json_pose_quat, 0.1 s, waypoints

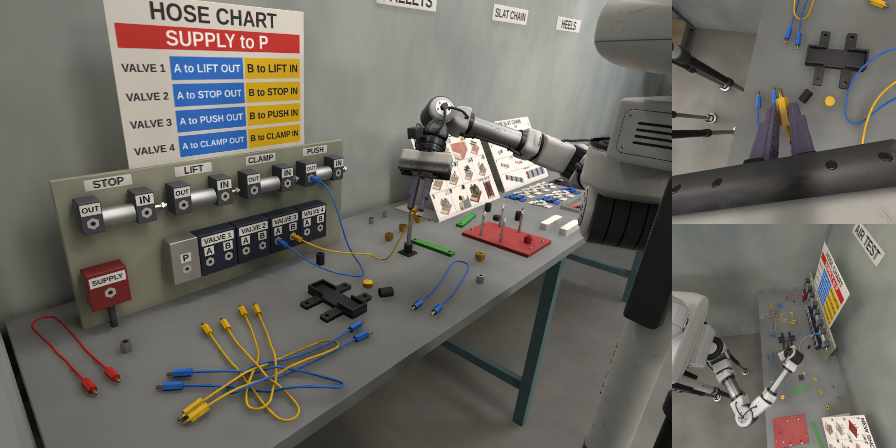R 605 87 208, -33 48 -81, 84 55 -1, 12. Base. Camera -50 710 504, 79 -50 -36, -53 -85 2
{"arm": {"position": [0.605, 0.087, 0.208], "rotation": [0.272, -0.455, -0.836, -0.142], "gripper": 0.012}, "base": [0.000, 0.000, 0.000]}

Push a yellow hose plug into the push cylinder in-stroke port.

{"arm": {"position": [0.629, 0.097, 0.243], "rotation": [0.239, -0.608, -0.732, -0.195], "gripper": 0.000}}
